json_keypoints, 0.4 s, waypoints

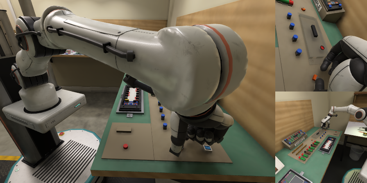R 782 -63 845, 0 0 -100, 39 92 0, 10, tips 24 44 155, 25 89 157, 9 62 106, -14 57 94, -30 55 85. Base. Camera 749 -343 1143, -32 83 -46, 93 37 1
{"arm": {"points": [782.7, -63.2, 965.1, 776.3, -77.4, 845.1, 788.1, -49.5, 845.0], "thumb": [23.9, 44.1, 155.1], "index": [24.7, 89.1, 156.8], "middle": [9.1, 62.2, 105.6], "ring": [-13.9, 57.0, 93.9], "little": [-30.2, 55.2, 84.5]}, "base": [0.0, 0.0, 0.000]}

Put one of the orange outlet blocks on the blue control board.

{"arm": {"points": [782.8, -63.2, 939.1, 776.3, -77.3, 819.1, 788.1, -49.6, 819.0], "thumb": [23.9, 44.1, 155.0], "index": [24.5, 89.2, 156.7], "middle": [9.0, 62.2, 105.7], "ring": [-14.0, 57.0, 93.8], "little": [-30.5, 56.1, 84.3]}, "base": [0.0, 0.2, 0.000]}
